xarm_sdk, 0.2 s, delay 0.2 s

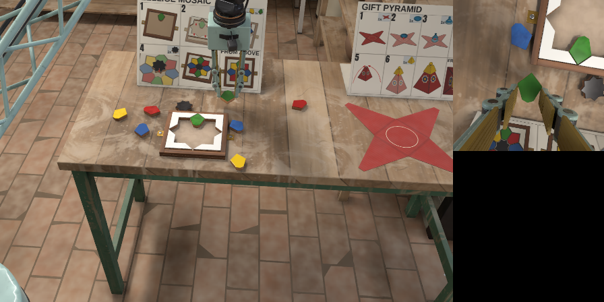R 841 -454 72, 1 -1 -100, -3 100 -1, 41. Base. Camera -282 -487 909, 71 2 -70, 5 -100 3
arm.set_servo_cartesian([841.0, -453.6, 71.9, -179.4, 0.8, -178.4])
arm.set_gripper_position(198)
base.move(0.0, 0.0, 0.0)

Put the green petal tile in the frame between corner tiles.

arm.set_servo_cartesian([748.4, -409.8, 78.5, -180.1, 0.0, -178.9])
arm.set_gripper_position(151)
base.move(-0.1, 0.0, 0.0)
